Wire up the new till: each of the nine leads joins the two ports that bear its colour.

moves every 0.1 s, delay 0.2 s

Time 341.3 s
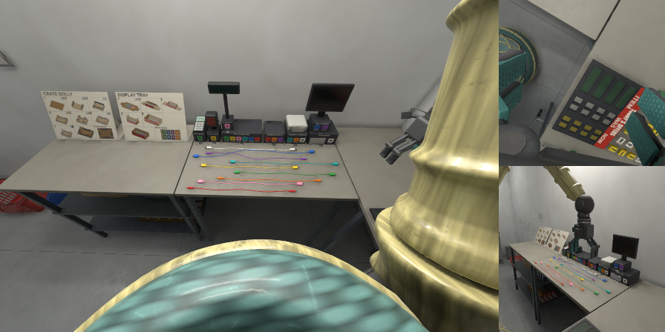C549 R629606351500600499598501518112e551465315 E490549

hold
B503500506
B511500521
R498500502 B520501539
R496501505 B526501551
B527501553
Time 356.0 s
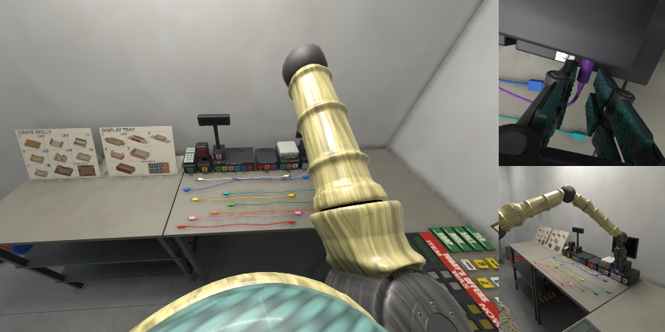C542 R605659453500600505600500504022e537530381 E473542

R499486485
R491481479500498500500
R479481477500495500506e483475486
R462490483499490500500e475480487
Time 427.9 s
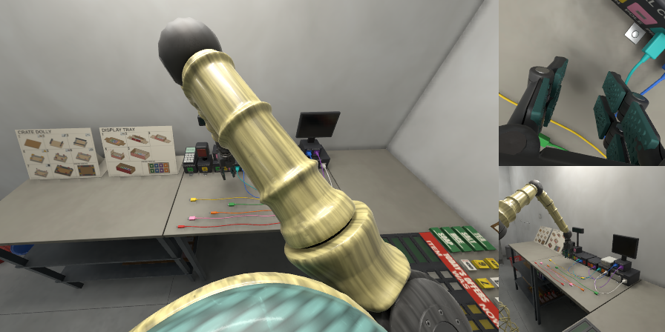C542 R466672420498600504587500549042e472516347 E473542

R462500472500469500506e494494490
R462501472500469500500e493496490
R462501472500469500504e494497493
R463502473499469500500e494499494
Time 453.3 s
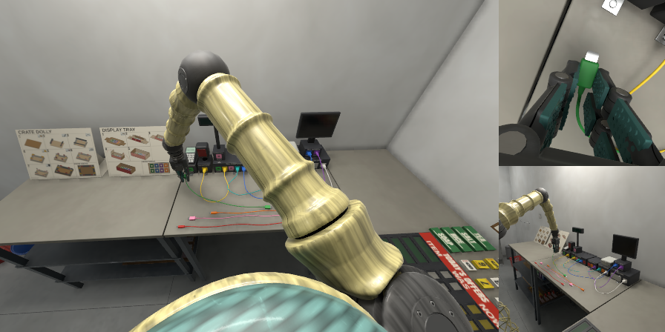C542 R411672420500600503598500521017e475530358 E473542

R499521515501508500500
R500517511
R500509505501501500500
hold
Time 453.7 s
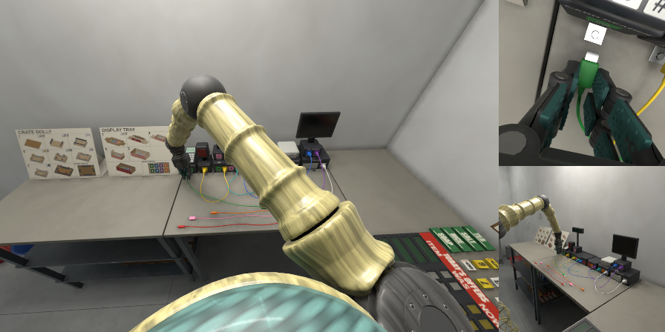C542 R409680429501600504600499506017e472542360 E473542

hold
hold
hold
R501500504
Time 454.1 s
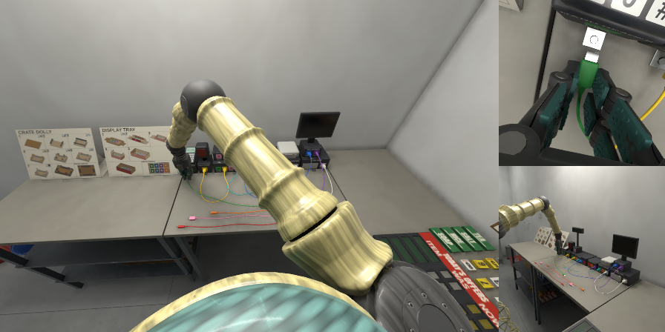C542 R409681430501600504600499505017e471545361 E473542

R500500508
R500500511
R500500510
R500500508
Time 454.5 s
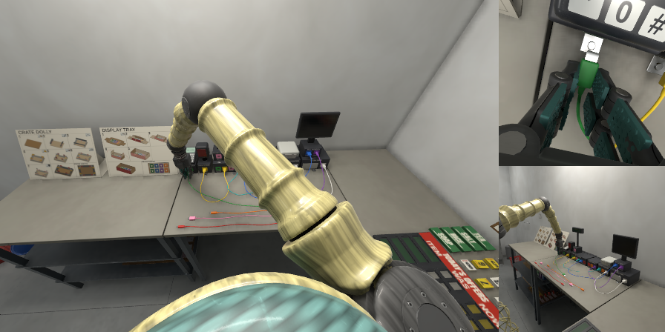C542 R409681432501600504600499505017e472546362 E473542

R500500505
R499499505
R499499507
R500500508
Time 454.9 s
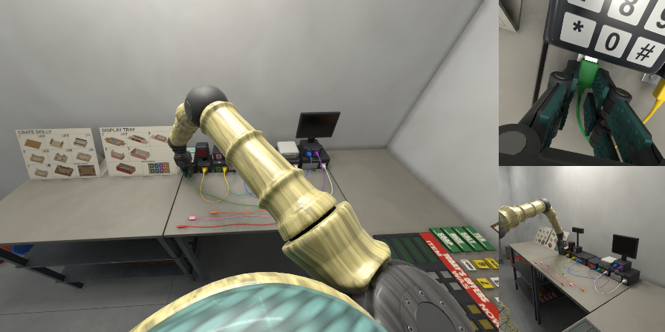C542 R409681435501600504600499505017e472549363 E473542

R500500510
R500500511
R500500511
R500500509
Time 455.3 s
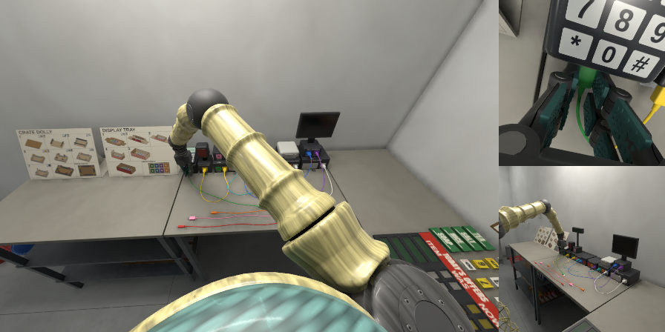C542 R409681438501600503600499505017e473552365 E473542

R500500508
R500500503
R501500498
R501500498
